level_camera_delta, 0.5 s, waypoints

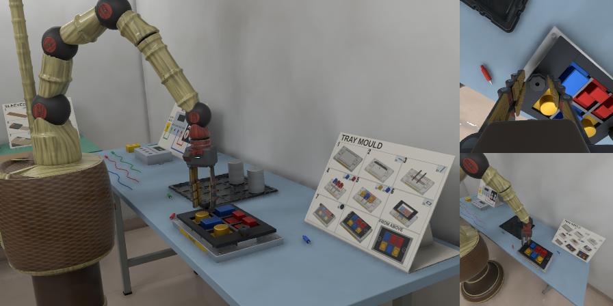R -115 505 1506, -1 100 -1, 91 0 -41, 44. Base. Camera 1376, -2 23 97, 100 7 0

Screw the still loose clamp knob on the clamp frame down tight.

R498499499501376502500 B500500500
